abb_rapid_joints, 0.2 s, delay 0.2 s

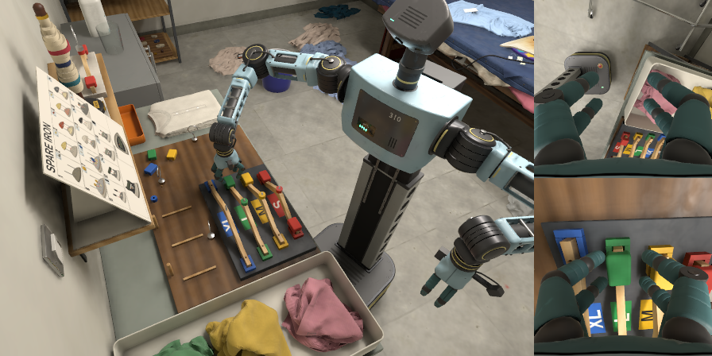R joints 73 75 -95 103 -99 75 48, 409 -383 97, -8 -3 -100, -95 32 6, 41, tips 18 -28 130, 19 29 131, -19 29 131, -19 -28 130. L joints 105 92 -94 123 -84 100 31, 360 379 292, 0 0 -100, 100 0 0, 54, tips 18 35 131, 19 -35 131, -19 -34 131, -19 35 131. Torso joints 790. Base. Camera 922 362 1091, -46 -48 -75, -74 68 2
T_ROB_R: MoveAbsJ [73.2,75.0,-95.4,102.9,-98.9,74.5,48.0], vmax, fine, tool0;
T_ROB_R: g_MoveTo 40.8;
T_ROB_R: Set_thumb [18.3,-28.0,130.3];
T_ROB_R: Set_index [18.6,29.1,130.5];
T_ROB_R: Set_middle [-18.6,28.5,130.5];
T_ROB_R: Set_ring [-18.6,-28.1,130.3];
T_ROB_L: MoveAbsJ [104.8,92.3,-93.8,123.3,-84.4,99.5,31.2], vmax, fine, tool0;
T_ROB_L: g_MoveTo 54.1;
T_ROB_L: Set_thumb [18.4,35.3,131.1];
T_ROB_L: Set_index [18.6,-35.0,130.8];
T_ROB_L: Set_middle [-18.6,-34.4,130.8];
T_ROB_L: Set_ring [-18.6,35.0,131.0];
Set_torso [789.7];
Set_base [0.0,0.0,0.0];

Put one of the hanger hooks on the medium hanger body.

T_ROB_R: MoveAbsJ [72.8,100.3,-93.5,115.0,-96.0,71.1,50.3], vmax, fine, tool0;
T_ROB_R: g_MoveTo 43.4;
T_ROB_R: Set_thumb [18.3,-29.5,130.7];
T_ROB_R: Set_index [18.6,29.8,131.5];
T_ROB_R: Set_middle [-18.6,30.8,130.5];
T_ROB_R: Set_ring [-18.6,-30.1,131.2];
T_ROB_L: MoveAbsJ [104.7,92.3,-93.9,123.2,-84.5,99.4,31.1], vmax, fine, tool0;
T_ROB_L: g_MoveTo 54.5;
T_ROB_L: Set_index [18.6,-35.7,130.9];
T_ROB_L: Set_middle [-18.6,-34.7,130.8];
T_ROB_L: Set_ring [-18.6,34.8,130.4];
Set_base [0.0,-0.1,0.0];
